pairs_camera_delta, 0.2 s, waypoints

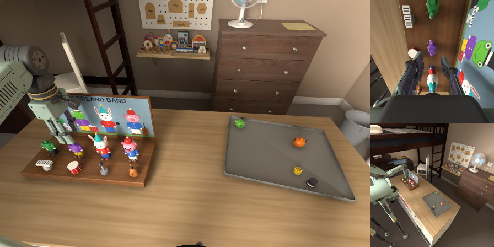R -378 32 585, 0 74 67, 9 -67 74, 40. Base. Head 5 42. Camera 1351, 0 -74 -67

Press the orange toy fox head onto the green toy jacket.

position x=+44 y=-24 z=-34 rotation rx=-0.4 ry=+0.2 rz=+0.2 grip=+19 | base forward=+0 left=+0 turn_left=+0.0 | head pan=+0.1 tilt=+0.0
